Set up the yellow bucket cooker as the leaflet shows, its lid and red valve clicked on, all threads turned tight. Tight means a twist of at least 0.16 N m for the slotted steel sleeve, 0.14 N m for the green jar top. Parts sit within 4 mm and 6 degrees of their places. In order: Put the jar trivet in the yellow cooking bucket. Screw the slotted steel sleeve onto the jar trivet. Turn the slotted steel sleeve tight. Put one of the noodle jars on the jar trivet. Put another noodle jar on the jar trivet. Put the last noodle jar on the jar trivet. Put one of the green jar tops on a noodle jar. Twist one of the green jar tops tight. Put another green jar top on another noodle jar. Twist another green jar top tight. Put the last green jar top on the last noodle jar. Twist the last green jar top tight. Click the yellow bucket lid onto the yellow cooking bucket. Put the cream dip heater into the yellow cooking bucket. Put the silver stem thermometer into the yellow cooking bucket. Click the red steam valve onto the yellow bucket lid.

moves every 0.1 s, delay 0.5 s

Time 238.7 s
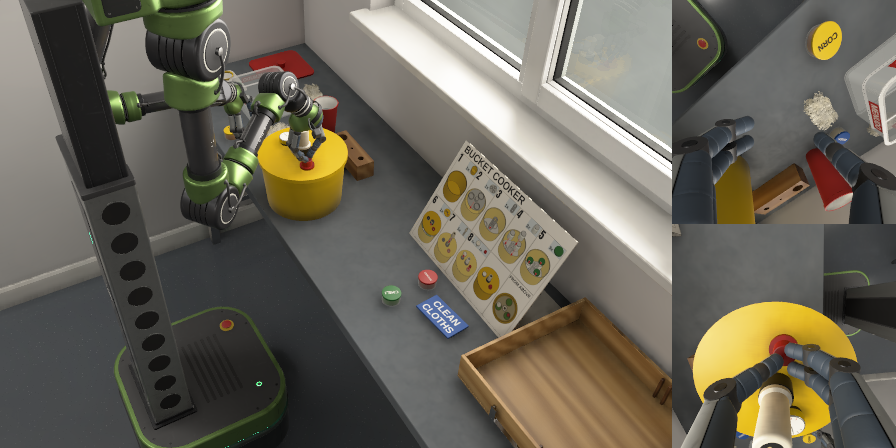C543 R477787626498600499412498453002t500491644i512509646m488510646e428758545 L431809691527594523522471593065t500541645i512460647m488460647e336747625

R505484481507509494500
R510490469509512492500t500496500
R514495458510515491500i500502500
R517499450510517491500
R519501446509518492500
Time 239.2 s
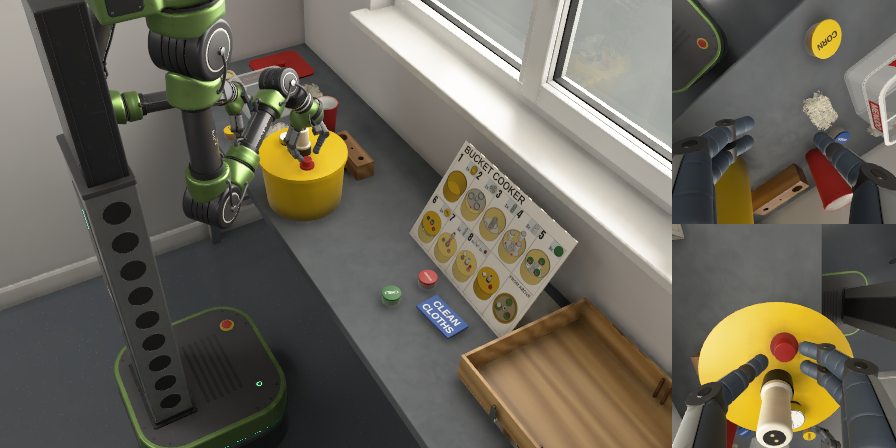C543 R478784626499600499411498454044t500469646i512530647m488530647e429758545 L432809691527594522522471593065t500541645i512460647m488460647e336747625

R520503444508518492500
R521506444506519493500
R521510444504520494500
R521513444503520494500
R521515445502520494500
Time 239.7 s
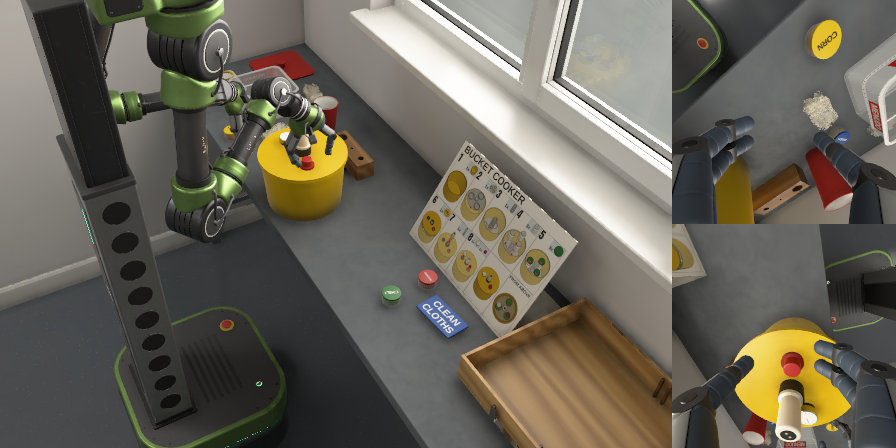C543 R482780613511599511405513472065t500458646i512540646m488541647e420756531 L432809691527594522522471593065t500541645i512460647m488460647e336747625

R520515446502519495500
R518513453501517496500
R514510463501514497500
R509507476500509497500
hold
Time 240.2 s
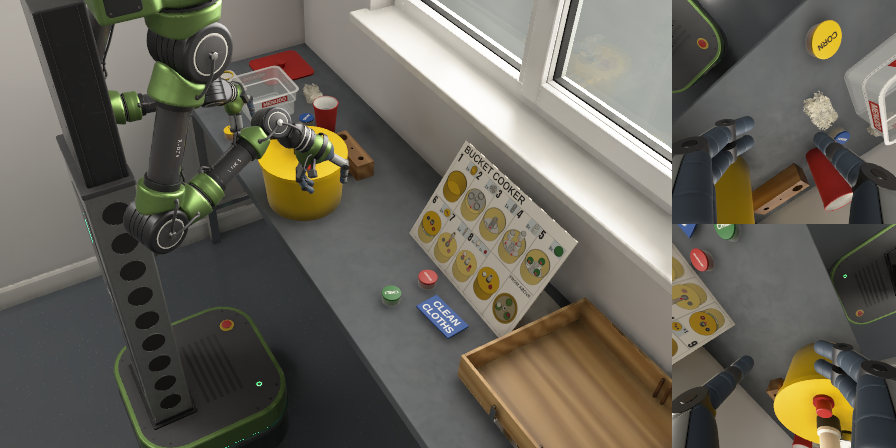C543 R492782588524596515403524502065t500458646i512541646m488541647e402749519 L432809691527594522522471593065t500541645i512460647m488460647e336747625

R502501495
hold
hold
hold
hold
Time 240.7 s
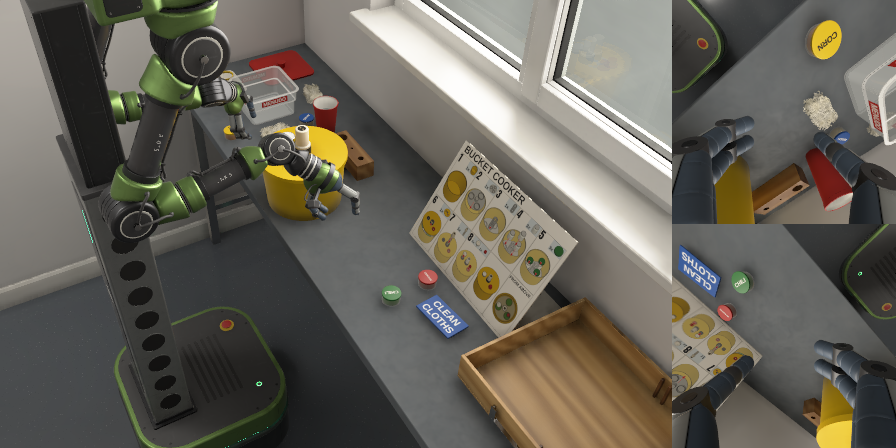C543 R498788569533594511408529525065t500458646i512541646m488541647e390746525 L432809691527594522522471593065t500541645i512460647m488460647e336747625

hold
hold
hold
hold
hold
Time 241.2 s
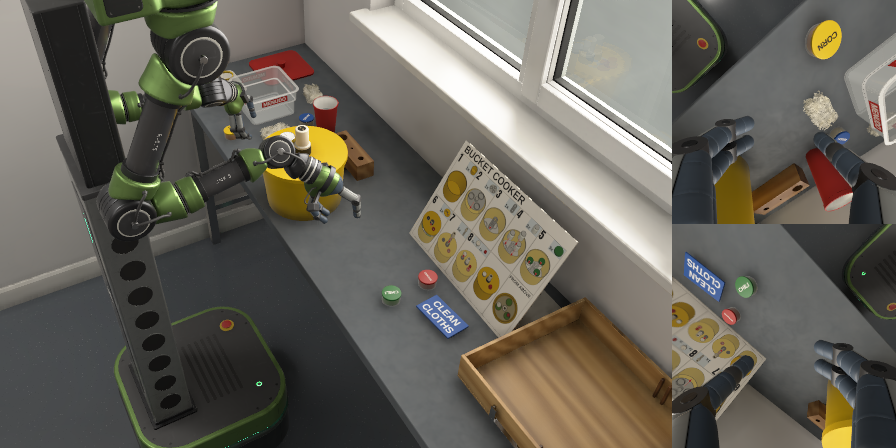C543 R499788568534594510408530526065t500458646i512541646m488541647e389746525 L432809691527594522522471593065t500541645i512460647m488460647e336747625

hold
hold
hold
hold
hold
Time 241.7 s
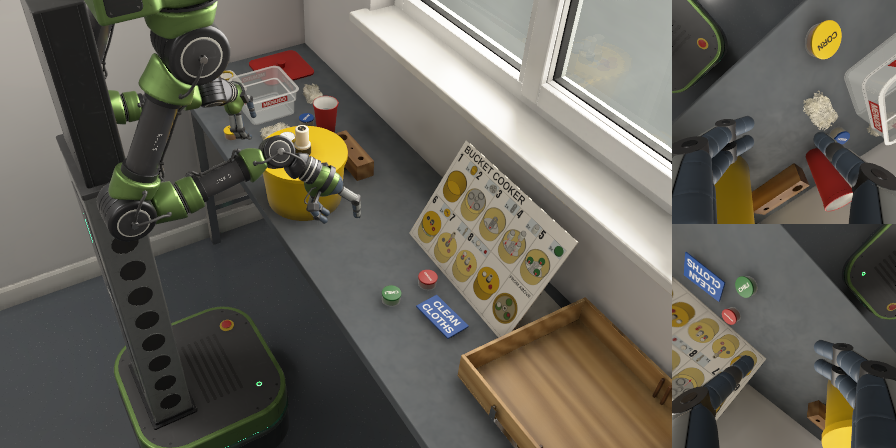C543 R499788568534594510408530526065t500458646i512541646m488541647e389746525 L432809691527594522522471593065t500541645i512460647m488460647e336747625

done
